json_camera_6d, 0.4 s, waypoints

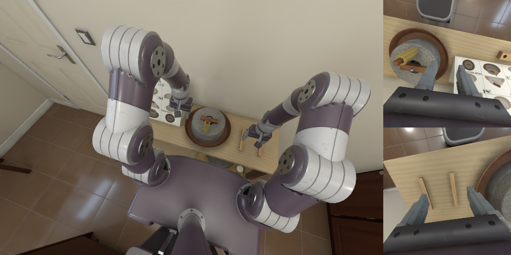R 331 69 766, 0 46 89, -96 -26 14, 83. L -46 -67 717, 0 47 88, -95 -27 14, 44. Base. Head 17 62. Camera 867, 0 -47 -88
{"right": {"position": [0.331, 0.069, 0.766], "rotation": [-0.291, 0.850, -0.440, -0.957, -0.256, 0.137], "gripper": 0.083}, "left": {"position": [-0.046, -0.067, 0.717], "rotation": [-0.303, 0.841, -0.449, -0.953, -0.268, 0.140], "gripper": 0.044}, "base": [0.000, 0.000, 0.000], "head": [0.304, 1.085]}

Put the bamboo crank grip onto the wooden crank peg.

{"done": true}
